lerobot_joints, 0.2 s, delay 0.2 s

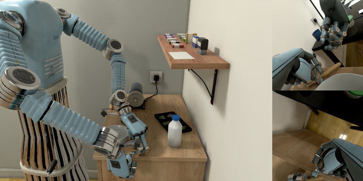R joints 45 53 -78 63 -56 41 -93, 501 -195 43, 14 98 -16, 4 -17 -98, 21, tips 16 70 127, 26 107 127, 6 107 127, -9 63 72, -21 61 63. L joints 61 21 -103 73 3 -29 89, 499 -90 17, -2 4 -100, -77 64 4, 7, tips 16 -78 126, 26 -101 127, 7 -102 127, -10 -64 58, -22 -62 51. Torso joints 576. Camera 655 -858 616, -19 91 -38, 98 20 -1
{"right_j1.pos": 44.8, "right_j2.pos": 52.5, "right_j3.pos": -77.9, "right_j4.pos": 62.8, "right_j5.pos": -56.1, "right_j6.pos": 41.3, "right_j7.pos": -92.7, "right_grip.pos": 20, "right_thumb_x.pos": 16.2, "right_thumb_y.pos": 69.5, "right_thumb_z.pos": 127.3, "right_index_x.pos": 25.8, "right_index_y.pos": 107.0, "right_index_z.pos": 127.4, "right_middle_x.pos": 6.4, "right_middle_y.pos": 107.5, "right_middle_z.pos": 127.3, "right_ring_x.pos": -9.4, "right_ring_y.pos": 62.9, "right_ring_z.pos": 71.7, "right_little_x.pos": -20.8, "right_little_y.pos": 60.6, "right_little_z.pos": 63.0, "left_j1.pos": 61.1, "left_j2.pos": 20.6, "left_j3.pos": -103.3, "left_j4.pos": 73.2, "left_j5.pos": 2.9, "left_j6.pos": -28.5, "left_j7.pos": 89.5, "left_grip.pos": 6, "left_thumb_x.pos": 16.2, "left_thumb_y.pos": -78.3, "left_thumb_z.pos": 125.8, "left_index_x.pos": 25.7, "left_index_y.pos": -101.2, "left_index_z.pos": 126.9, "left_middle_x.pos": 6.7, "left_middle_y.pos": -101.8, "left_middle_z.pos": 127.0, "left_ring_x.pos": -9.8, "left_ring_y.pos": -63.6, "left_ring_z.pos": 58.3, "left_little_x.pos": -22.0, "left_little_y.pos": -62.5, "left_little_z.pos": 51.3, "t1.pos": 576.2}

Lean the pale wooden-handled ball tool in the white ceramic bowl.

{"right_j1.pos": 39.9, "right_j2.pos": 44.8, "right_j3.pos": -71.5, "right_j4.pos": 48.0, "right_j5.pos": -50.3, "right_j6.pos": 47.7, "right_j7.pos": -107.3, "right_grip.pos": 20, "right_thumb_x.pos": 16.3, "right_thumb_y.pos": 69.6, "right_thumb_z.pos": 127.3, "right_index_x.pos": 25.8, "right_index_y.pos": 106.8, "right_index_z.pos": 127.4, "right_middle_x.pos": 6.4, "right_middle_y.pos": 107.3, "right_middle_z.pos": 127.3, "right_ring_x.pos": -9.5, "right_ring_y.pos": 62.9, "right_ring_z.pos": 71.6, "right_little_x.pos": -20.1, "right_little_y.pos": 60.4, "right_little_z.pos": 62.6, "left_j1.pos": 57.6, "left_j2.pos": 16.2, "left_j3.pos": -98.4, "left_j4.pos": 73.2, "left_j5.pos": 4.9, "left_j6.pos": -46.6, "left_j7.pos": 95.2, "left_grip.pos": 4, "left_thumb_x.pos": 16.4, "left_thumb_y.pos": -79.4, "left_thumb_z.pos": 125.9, "left_index_x.pos": 25.5, "left_index_y.pos": -100.1, "left_index_z.pos": 126.7, "left_middle_x.pos": 6.7, "left_middle_y.pos": -100.5, "left_middle_z.pos": 127.0, "left_ring_x.pos": -9.8, "left_ring_y.pos": -63.8, "left_ring_z.pos": 60.2, "left_little_x.pos": -20.7, "left_little_y.pos": -61.5, "left_little_z.pos": 53.6, "t1.pos": 575.9}
